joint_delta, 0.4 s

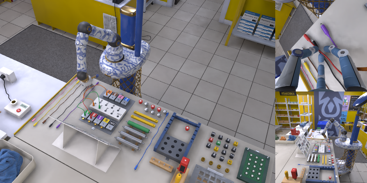R joints 20 44 22 114 -30 59 3, 353 -54 863, -49 -19 -85, 79 32 -52, 17, tips 0 -17 146, 14 8 147, -14 8 146. Torso joints 573. Base. Camera 1516 964 2382, -62 -31 -72, -49 87 4

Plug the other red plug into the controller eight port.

R484524493472502535504499t500501500i500500500m500499500 B500500500
